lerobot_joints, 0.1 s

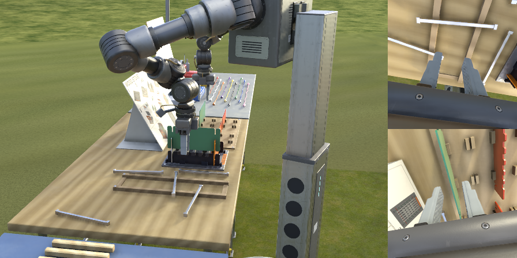R joints 79 41 -115 70 -57 2 11, 548 -422 135, -1 0 -100, -94 -35 1, 31. L joints 69 45 -127 139 -62 -48 17, 226 300 147, 0 0 -100, 35 -94 0, 33. Torso joints 920. Base. Camera -553 1608 708, 47 -83 -31, -87 -50 1
{"right_j1.pos": 78.6, "right_j2.pos": 41.4, "right_j3.pos": -114.7, "right_j4.pos": 70.4, "right_j5.pos": -57.2, "right_j6.pos": 2.1, "right_j7.pos": 11.2, "right_grip.pos": 29, "left_j1.pos": 69.5, "left_j2.pos": 45.4, "left_j3.pos": -127.0, "left_j4.pos": 139.3, "left_j5.pos": -62.5, "left_j6.pos": -47.6, "left_j7.pos": 17.1, "left_grip.pos": 30, "t1.pos": 919.7, "forward.pos": 0.0, "left.pos": 0.0, "turn_left.pos": 0.0}

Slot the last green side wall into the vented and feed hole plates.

{"right_j1.pos": 75.9, "right_j2.pos": 39.5, "right_j3.pos": -114.8, "right_j4.pos": 66.6, "right_j5.pos": -55.2, "right_j6.pos": 2.6, "right_j7.pos": 9.9, "right_grip.pos": 18, "left_j1.pos": 69.5, "left_j2.pos": 45.4, "left_j3.pos": -127.0, "left_j4.pos": 139.3, "left_j5.pos": -62.5, "left_j6.pos": -47.6, "left_j7.pos": 17.1, "left_grip.pos": 30, "t1.pos": 919.6, "forward.pos": 0.0, "left.pos": 0.0, "turn_left.pos": 0.0}
